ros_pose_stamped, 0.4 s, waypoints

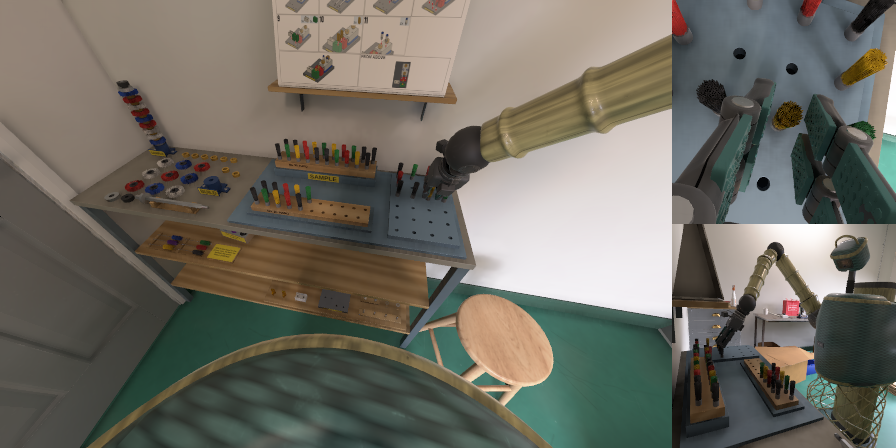R 708 -125 72, 54 3 -84, 5 -100 0, 24. Base. Camera 127 20 486, 66 17 -73, 25 -97 0
pose: {position: {x: 0.7077, y: -0.1245, z: 0.0720}, orientation: {x: -0.959, y: -0.023, z: -0.284, w: 0.006}}
gripper: {position: 0.0245}
base: {forward: 0.0000, left: 0.0000, turn_left: 0.000}

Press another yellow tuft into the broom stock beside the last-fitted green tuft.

pose: {position: {x: 0.7122, y: -0.1240, z: 0.0623}, orientation: {x: -0.960, y: -0.021, z: -0.279, w: 0.006}}
base: {forward: -0.0001, left: 0.0000, turn_left: 0.000}
